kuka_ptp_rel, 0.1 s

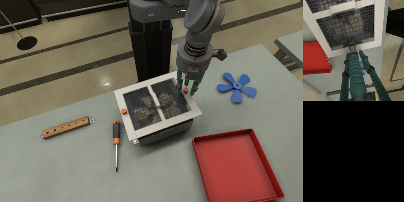R joints -28 31 26 134 -6 24 40, 468 59 141, 0 0 -100, -75 -66 0, 40. Torso joints 871. Base. Camera 816 -107 687, -50 4 -86, 15 99 -4

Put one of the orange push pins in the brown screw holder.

PTP_REL {A1 -0.08, A2 0.09, A3 0.54, A4 0.07, A5 0.17, A6 -0.72, A7 0.18}
